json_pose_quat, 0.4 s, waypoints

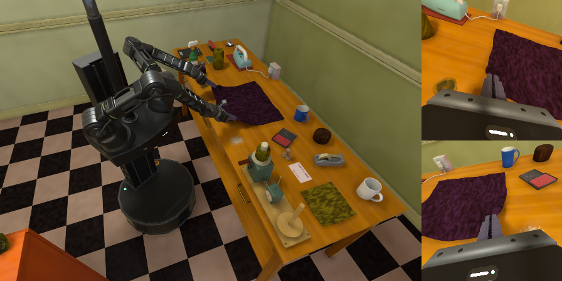R 365 447 879, 28 73 -62, 94 -35 0, 4. L 57 643 879, 35 64 -68, 88 -47 1, 5. Camera 908 -446 1823, -42 52 -74, 78 63 0
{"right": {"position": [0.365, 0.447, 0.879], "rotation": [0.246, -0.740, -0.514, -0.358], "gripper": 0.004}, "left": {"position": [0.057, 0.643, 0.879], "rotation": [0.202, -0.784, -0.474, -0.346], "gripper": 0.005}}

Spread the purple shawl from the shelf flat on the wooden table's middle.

{"right": {"position": [0.335, 0.398, 0.833], "rotation": [0.205, -0.767, -0.532, -0.294], "gripper": 0.000}, "left": {"position": [0.023, 0.588, 0.832], "rotation": [0.165, -0.816, -0.472, -0.290], "gripper": 0.000}}
